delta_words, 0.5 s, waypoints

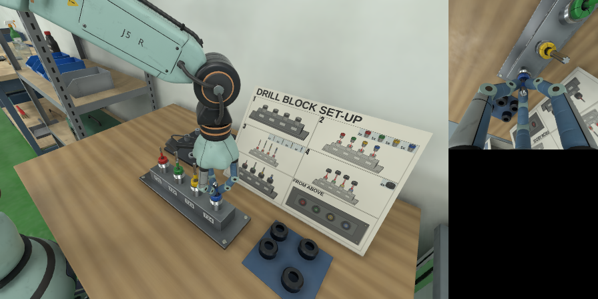R -15 362 340, -1 100 0, 58 1 81, 7, tips 0 -12 146, 11 6 146, -9 5 146. Base. Camera 481, 1 59 80, 100 -1 0

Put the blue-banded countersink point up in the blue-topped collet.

R down 2 open 17t500492500i507504500m490505500 B500500500
